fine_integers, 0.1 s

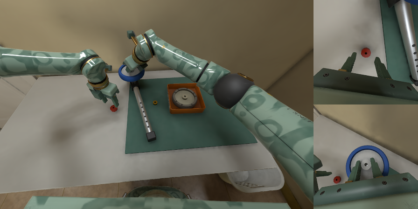R 667 138 140, 41 49 -77, 78 -63 1, 28. L 517 225 60, 0 1 -100, -37 -93 0, 54. Base. Camera 198 2 509, 57 1 -82, 2 -100 0
66726,13797,14036,-24489,-11711,-8995,2825,51664,22476,6049,-30813,5828,84,5413,0,0,0

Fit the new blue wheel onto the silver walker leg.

66795,13808,13210,-24485,-11699,-8994,1661,51674,22482,6033,-30814,5828,88,5413,2,6,0
